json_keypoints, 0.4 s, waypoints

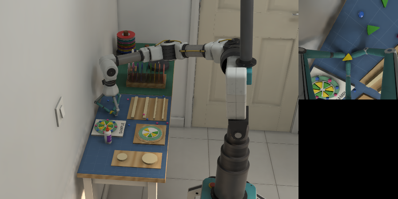R 675 -131 739, 0 0 -100, -98 -19 0, 22, tips 0 -17 167, 15 9 167, -15 8 167. Base. Camera 109 1666 2099, 16 -81 -56, -98 -20 0
{"arm": {"points": [674.8, -130.7, 859.5, 695.0, -126.9, 739.4, 654.1, -135.0, 739.5], "thumb": [0.0, -17.4, 167.2], "index": [15.1, 8.7, 167.2], "middle": [-14.8, 8.5, 167.1]}, "base": [0.0, 0.0, 0.000]}

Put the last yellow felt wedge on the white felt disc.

{"arm": {"points": [674.6, -131.0, 858.2, 690.7, -127.9, 738.2, 658.1, -134.3, 738.2], "thumb": [0.0, -13.2, 166.9], "index": [11.1, 6.7, 167.2], "middle": [-10.8, 6.5, 167.1]}}
